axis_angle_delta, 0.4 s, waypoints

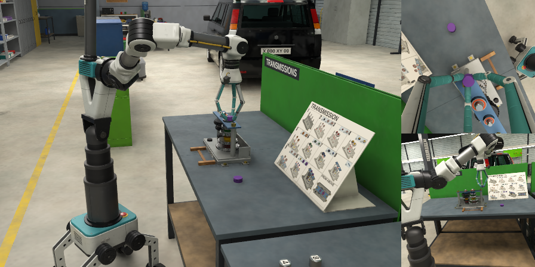R 279 -635 205, 0 -1 -100, 0 100 -1, 21, tips 0 -17 198, 15 10 198, -15 8 199. Base. Camera -876 -1722 665, 64 70 -32, 74 -67 0

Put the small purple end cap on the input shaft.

position: 7.3 9.5 1.0; rotation: 0.47 -0.76 -0.45 0.5; gripper: 0.7; thumb: 0.0 1.1 -0.3; index: -1.4 -0.9 -0.5; middle: 1.6 -0.9 -0.6
base: 0.0 0.0 0.0
